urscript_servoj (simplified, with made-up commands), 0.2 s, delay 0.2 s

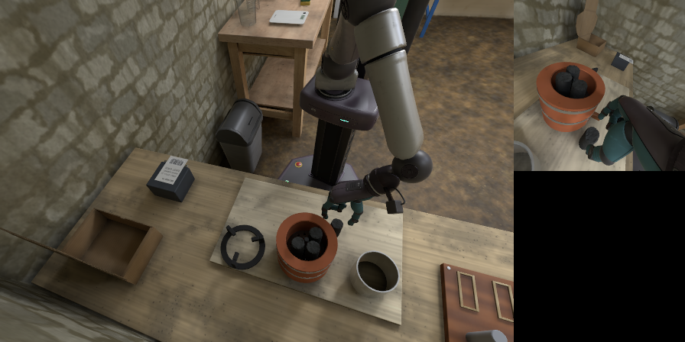R joints -26 40 22 99 121 -68 -20, 493 217 936, 25 7 -97, 27 -96 0, 34, tips 15 13 124, 15 80 126, 6 43 74, -10 41 66, -22 39 60. Torso joints 698. Camera 832 246 1600, -44 -39 -81, -55 83 -10
servoj([-0.4538, 0.6972, 0.3785, 1.7260, 2.1143, -1.1882, -0.3571])
rq_move(166)
set_thumb([0.015, 0.013, 0.124])
set_index([0.015, 0.080, 0.126])
set_middle([0.006, 0.043, 0.074])
set_ring([-0.010, 0.041, 0.066])
set_little([-0.022, 0.039, 0.060])
set_torso([0.698])

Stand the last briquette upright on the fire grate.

servoj([-0.4579, 0.7208, 0.3724, 1.7240, 2.1017, -1.1757, -0.3392])
rq_move(186)
set_thumb([0.015, 0.018, 0.124])
set_index([0.015, 0.075, 0.126])
set_middle([0.006, 0.044, 0.073])
set_little([-0.021, 0.039, 0.060])
